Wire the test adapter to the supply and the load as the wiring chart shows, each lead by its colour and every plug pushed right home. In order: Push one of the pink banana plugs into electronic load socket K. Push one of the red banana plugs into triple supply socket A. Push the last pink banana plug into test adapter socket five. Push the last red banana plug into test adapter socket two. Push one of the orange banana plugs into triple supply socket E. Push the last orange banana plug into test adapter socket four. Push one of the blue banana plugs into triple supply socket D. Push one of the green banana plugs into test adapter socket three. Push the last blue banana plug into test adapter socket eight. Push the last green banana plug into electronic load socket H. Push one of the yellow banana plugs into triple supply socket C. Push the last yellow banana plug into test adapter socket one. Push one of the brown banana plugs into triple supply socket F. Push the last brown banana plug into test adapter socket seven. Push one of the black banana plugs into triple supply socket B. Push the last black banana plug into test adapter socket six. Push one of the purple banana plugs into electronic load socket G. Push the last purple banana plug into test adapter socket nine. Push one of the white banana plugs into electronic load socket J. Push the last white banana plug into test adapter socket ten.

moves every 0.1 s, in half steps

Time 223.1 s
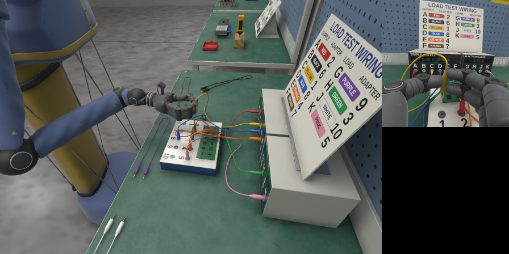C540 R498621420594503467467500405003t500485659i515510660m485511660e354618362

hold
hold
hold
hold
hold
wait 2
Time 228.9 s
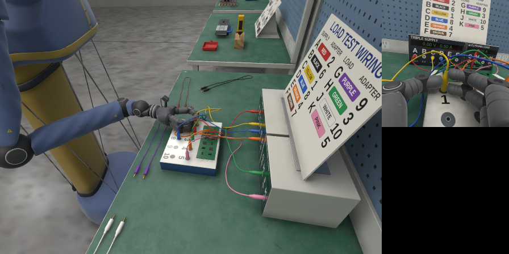C540 R499637420594505468468493406009t500483658i515515659m485514660e344621372

R498498501t500497501i500504501m500507501
Rt500499500
hold
Rm500501500
hold
Rm500499500
hold
Rt500499500i500501500m500501500
R483496507t500498500i500502500
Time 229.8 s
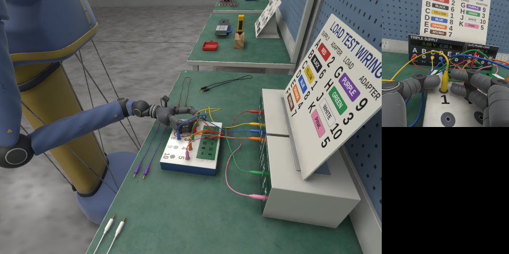C540 R499637420594505467468493406018t500480659i515519660m485520660e344621372

R462492515
R456478516502500499500t500499500
R466456513503500498500m500499500e481494495
R482426508505500497500e495494487
R493398504507498496500e501492481
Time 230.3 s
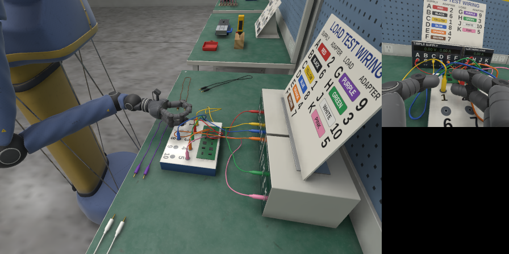C540 R491628423595505468468496405020t500478659i515521660m485521660e339620371

R499400503507488505500e489482462
R501426502508474514500e490462416
R499450503508464518500
R501466502504464519500
R502484503499468519500
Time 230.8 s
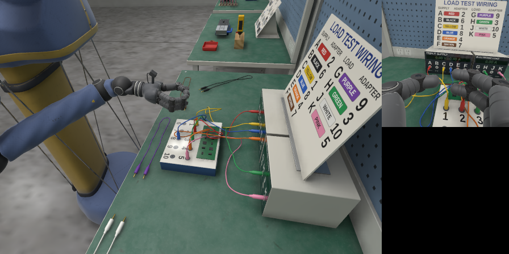C540 R491610424598519490490500400020t500478659i515521660m485520660e340610349

R500492504499470519500
R500494504499470519500
R500494504499470519500
R502494503499470519500
R502492503497470518500
